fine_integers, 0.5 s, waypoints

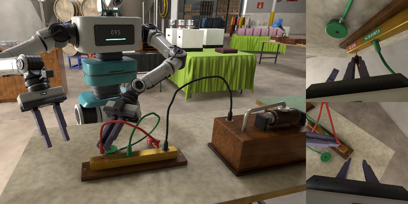R 510 -355 922, 49 12 -87, 24 -97 0, 44. L 566 -226 894, 47 -70 -53, 83 56 0, 14. Base. Camera 1171 -403 1280, -80 48 -35, 51 86 1
51024,-35480,92163,-29553,-3614,-7930,4423,56637,-22647,89350,10291,19286,-5671,1442,0,0,0

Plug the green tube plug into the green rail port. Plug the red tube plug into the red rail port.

51000,-35452,92181,-29553,-3616,-7933,4423,56658,-22701,87595,10347,19354,-5569,0,3,1,0
